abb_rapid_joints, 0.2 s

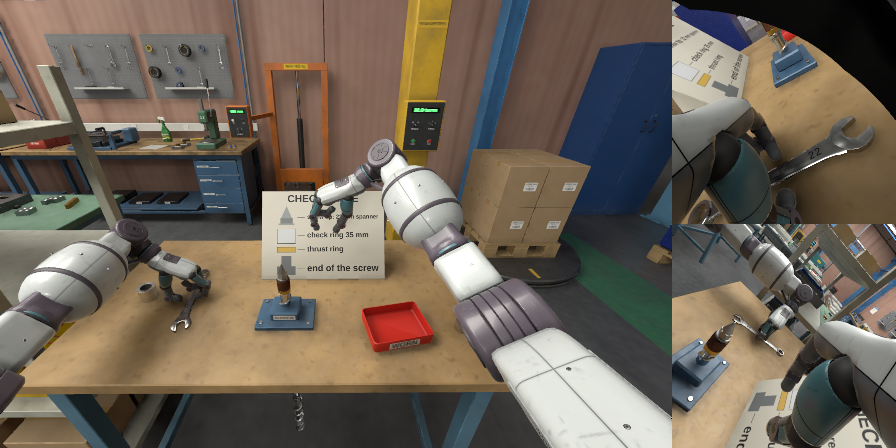R joints 95 1 -34 52 78 -88 -70, 885 138 227, 14 23 -96, -24 95 19, 21, tips 21 29 153, 23 87 154, 8 54 93. L joints 73 49 -30 51 95 -92 -84, 763 547 4, -3 -9 -100, -28 96 -8, 24, tips 24 -27 133, 25 -88 135, 9 -54 93. Torso joints 465. Base. Camera 214 13 593, 88 13 -47, 14 -99 0
T_ROB_R: MoveAbsJ [94.6,0.6,-34.0,51.7,78.2,-87.5,-70.0], vmax, fine, tool0;
T_ROB_R: g_MoveTo 20.8;
T_ROB_R: Set_thumb [21.4,29.2,153.4];
T_ROB_R: Set_index [22.6,86.8,154.4];
T_ROB_R: Set_middle [8.3,54.2,92.8];
T_ROB_L: MoveAbsJ [73.5,48.8,-29.8,51.2,95.1,-92.2,-83.5], vmax, fine, tool0;
T_ROB_L: g_MoveTo 23.7;
T_ROB_L: Set_thumb [24.0,-27.2,133.2];
T_ROB_L: Set_index [25.0,-88.2,134.9];
T_ROB_L: Set_middle [8.5,-54.4,93.0];
Set_torso [465.5];
Set_base [0.0,0.0,0.0];

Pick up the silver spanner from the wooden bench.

T_ROB_R: MoveAbsJ [94.7,0.6,-34.0,51.6,78.2,-87.5,-70.1], vmax, fine, tool0;
T_ROB_R: g_MoveTo 21.1;
T_ROB_R: Set_thumb [21.1,29.0,153.4];
T_ROB_R: Set_index [22.5,87.0,154.4];
T_ROB_R: Set_middle [8.2,54.0,92.7];
T_ROB_L: MoveAbsJ [73.6,48.5,-30.0,50.5,94.9,-92.4,-83.6], vmax, fine, tool0;
T_ROB_L: g_MoveTo 23.8;
T_ROB_L: Set_thumb [24.0,-27.9,133.5];
T_ROB_L: Set_index [24.9,-88.3,135.0];
T_ROB_L: Set_middle [8.5,-54.4,92.4];
Set_base [-0.1,-0.1,0.0];
